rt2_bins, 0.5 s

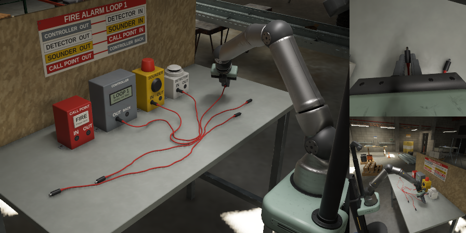R 627 -301 70, 24 -52 -82, -91 -41 0, 12. Camera -378 1215 857, 58 -67 -47, -76 -66 0

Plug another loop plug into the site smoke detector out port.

0 147 151 155 128 127 196 254
